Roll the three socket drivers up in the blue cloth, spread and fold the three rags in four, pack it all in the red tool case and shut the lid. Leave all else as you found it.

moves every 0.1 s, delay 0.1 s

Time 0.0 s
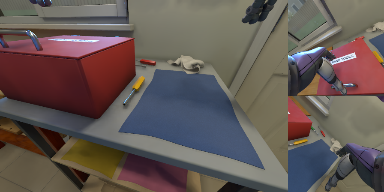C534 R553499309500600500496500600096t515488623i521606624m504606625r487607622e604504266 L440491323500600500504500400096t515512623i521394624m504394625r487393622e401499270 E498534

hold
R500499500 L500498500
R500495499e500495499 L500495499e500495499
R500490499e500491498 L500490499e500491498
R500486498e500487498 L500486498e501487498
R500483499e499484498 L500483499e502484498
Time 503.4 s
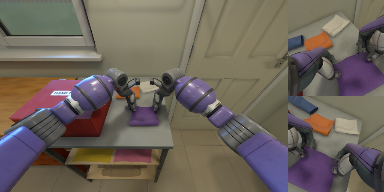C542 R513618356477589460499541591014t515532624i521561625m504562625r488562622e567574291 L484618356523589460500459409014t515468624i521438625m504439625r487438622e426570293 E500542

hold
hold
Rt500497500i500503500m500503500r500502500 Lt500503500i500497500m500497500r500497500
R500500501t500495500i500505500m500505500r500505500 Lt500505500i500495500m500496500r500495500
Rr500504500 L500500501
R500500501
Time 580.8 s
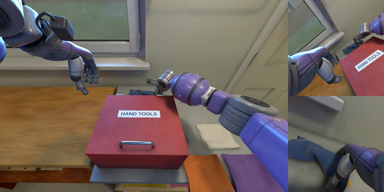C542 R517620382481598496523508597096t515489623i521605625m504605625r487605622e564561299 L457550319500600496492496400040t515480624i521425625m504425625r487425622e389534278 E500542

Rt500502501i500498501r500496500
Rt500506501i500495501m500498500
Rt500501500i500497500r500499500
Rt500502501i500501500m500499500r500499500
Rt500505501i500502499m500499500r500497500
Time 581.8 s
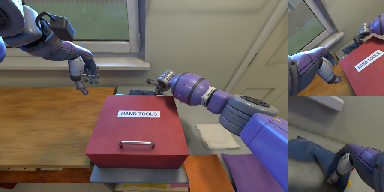C542 R517620382481598496523508597082t515502627i521598627m504600625r488598622e564561299 L457550319500600496492496400040t515480624i521425625m504425625r487425622e389534278 E500542

Rt500495498i500501499m500497500
Rt500496498
Ri500498499
Rt500502500i500499500m500498500r500495500
Rt500499500i500499500m501500500r500499500
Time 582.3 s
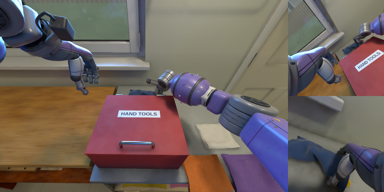C542 R517620382481598496523508597086t515497624i521598626m504597625r488598622e564561299 L457550319500600496492496400040t515480624i521425625m504425625r487425622e389534278 E500542

Rt500502500i500498500m500498500r500499500
Rt500502500i500499500m500499500r500499500
Rt500508501i500498501m500498500
Rt500499500i500501500m500499500
Rt500503500i500498500m500499500r500497500
Rt500499499i500501499m500498500r500499500
Rt500502499i500498499m500497500r500498500
Ri500497500m500497500
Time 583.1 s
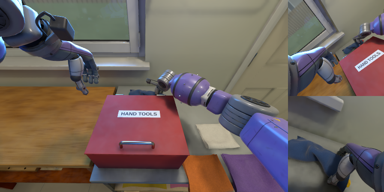C542 R517620382481598496523508597078t515502625i521596626m504594625r488593622e564561299 L457550319500600496492496400040t515480624i521425625m504425625r487425622e389534278 E500542

Rt500501500i501500500m500499500r500498500
Rt500507501i500497501m500498500r500495500
Rt500510501i500496501m500497500
Rt500509500i500495500
Rt500506500m500498500r500498500
R500501500t500505500i500497500m500497500r500497500
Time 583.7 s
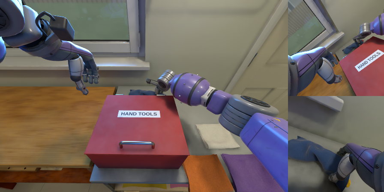C542 R517620382481598496523508597063t515511625i521589626m504589625r488588622e564561299 L457550319500600496492496400040t515480624i521425625m504425625r487425622e389534278 E500542

Rt500503500i500497500m500496500r500495500
Rt500501500
Rr500496500
Rm500498500r500496500
Rt500499500
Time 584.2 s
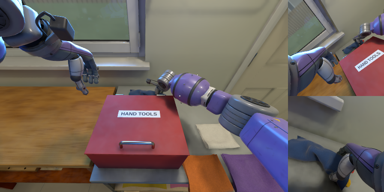C542 R517621382481598496523508597057t515514625i521586626m504585625r488583622e564561299 L457550319500600496492496400040t515480624i521425625m504425625r487425622e389534278 E500542

hold
Rr500498500
hold
Rt500499500
hold
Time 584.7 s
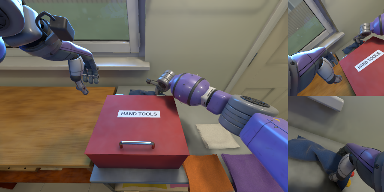C542 R517621382481598496523508597057t515513625i521586626m504584625r488580622e564561299 L457550319500600496492496400040t515480624i521425625m504425625r487425622e389534278 E500542

R500500500501500499500t500504500i500497500m500498500
R500501500t500508499i500495500m500497500
hold
Rt500508499i500495500m500496500r500498500
Ri500495499m500496499r500497500
Rt500507499
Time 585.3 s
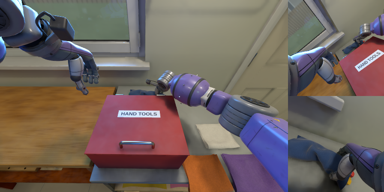C542 R517621382482598497523507597052t515516624i521583626m504583626r488580622e564561299 L457550319500600496492496400040t515480624i521425625m504425625r487425622e389534278 E500542

Ri500495499m500496499r500498500
Rt500508499m500496500r500498500
hold
hold
R503500499i500495500m500496499
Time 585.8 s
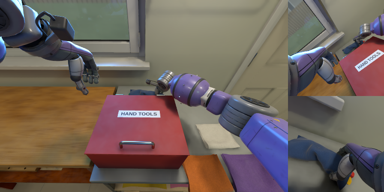C542 R517621382482598497523507597050t515516624i521582625m504581625r488577622e564561299 L457550319500600496492496400040t515480624i521425625m504425625r487425622e389534278 E500542

R507500499
R511500499t500509499
R513500499r500498500
R515500499
R515500499m500496500
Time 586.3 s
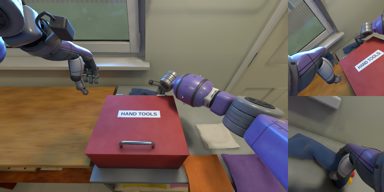C542 R521621381482598497523507597048t515517624i521580625m504580625r488577622e567561298 L457550319500600496492496400040t515480624i521425625m504425625r487425622e389534278 E500542

R515499498
R515499498500499500500t500509499
R517500498i499496500r500498499
R516500498
R516500498
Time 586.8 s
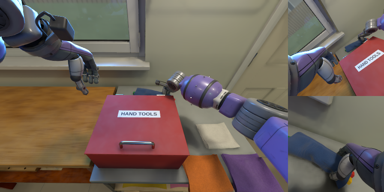C542 R529621380482598497523507597048t515517624i521580625m504579625r488576622e573561295 L457550319500600496492496400040t515480624i521425625m504425625r487425622e389534278 E500542

R515500497500499500500i500495500r500498500
R516500497
R515499497500499500500e513496495
R516499496500498500500e514496494
R517499495501498501500e515497493
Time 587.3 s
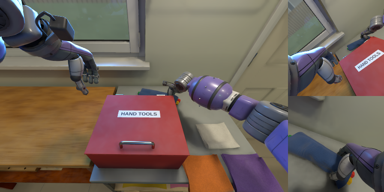C542 R537621379482598497521507597048t515517624i521580626m504579625r487576622e580561293 L457550319500600496492496400040t515480624i521425625m504425625r487425622e389534278 E500542

R517500495501498501500t500509499
R517500495500498500500
R516500494500497500500i500496499
R516499494501497501500t500508499
R515500495501498501500
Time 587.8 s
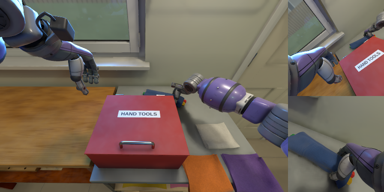C542 R545621376481598497517506598048t515517624i521580625m504579625r487576622e587560289 L457550319500600496492496400040t515480624i521425625m504425625r487425622e389534278 E500542

R512500495500498500500
R510500496500498500500t500509499i500496500
R508500497
hold
hold
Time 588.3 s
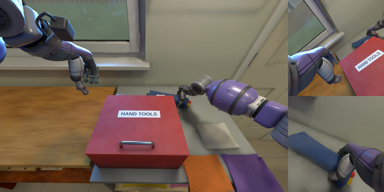C542 R551621374480598497514506599047t515517624i521580625m504579625r487576622e592560285 L457550319500600496492496400040t515480624i521425625m504425625r487425622e389534278 E500542

R500499500
hold
hold
hold
R503500498500499500500
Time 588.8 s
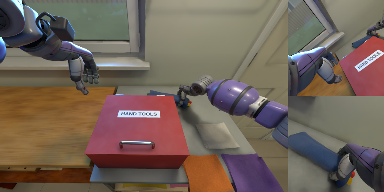C542 R552621374480598497514506599047t515517624i521580625m504579625r487576622e592560285 L457550319500600496492496400040t515480624i521425625m504425625r487425622e389534278 E500542

R506500496500498500500
R509500494500498500500t500510499
R510500493501498500500
R511500493501497500500
R512500492500497500500
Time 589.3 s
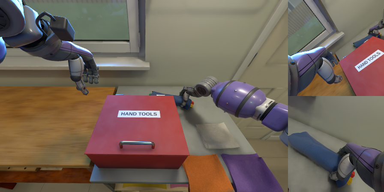C542 R555621372481598497510505599047t515517624i521580625m504579625r487576622e595560282 L457550319500600496492496400040t515480624i521425625m504425625r487425622e389534278 E500542

R513500492500497500500
R514500492500497500500
R514500492500497500500
R514500491500497500500
R514500491501497500500
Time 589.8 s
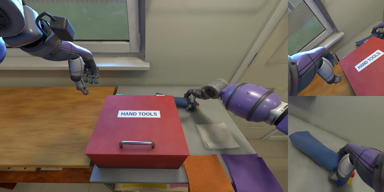C542 R562621367481598496505505600047t516517624i521580625m504579625r487576622e600559278 L457550319500600496492496400040t515480624i521425625m504425625r487425622e389534278 E500542

R513500492501497500500
R514500492500497500500
R514500492500497500500
R514500492500497500500
R513500493500497501500
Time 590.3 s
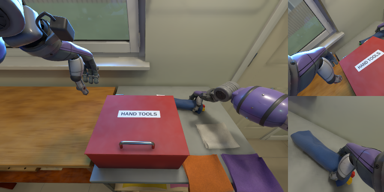C542 R569621363481598496499503600047t516517624i521580625m504579625r487576622e605558272 L457550319500600496492496400040t515480624i521425625m504425625r487425622e389534278 E500542

R513500493500497501500
R514500492500497501500e508494492
R514499492
R514499492501498501500r500498500
R513499493501497501500
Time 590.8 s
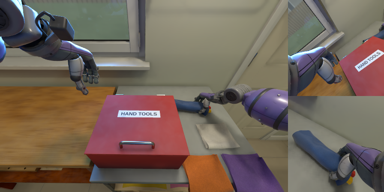C542 R576621359480598496495503600047t516517624i521580625m504579625r487576622e609555268 L457550319500600496492496400040t515480624i521425625m504425625r487425622e389534278 E500542

R514500494
R513500495500498500500
R513500495
R513500496501499500500
R513500497501499500500
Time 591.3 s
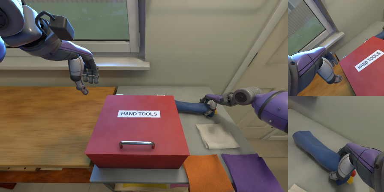C542 R583621356480598496491502600046t516517624i521580625m504579625r487577622e612554264 L457550319500600496492496400040t515480624i521425625m504425625r487425622e389534278 E500542

R513500498
R513499498501499500500r500497499
R513500498i500495500m500496500
R512500498
R509500499500499501500
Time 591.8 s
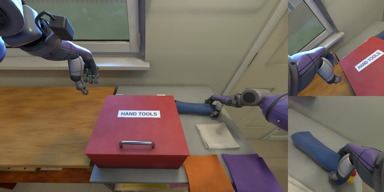C542 R590621355480598497490501599045t516518624i521579625m504578626r487576622e613554262 L457550319500600496492496400040t515480624i521425625m504425625r487425622e389534278 E500542

R507500499t500510499m500497499r500497500
R504500499
hold
Rm500497499
hold
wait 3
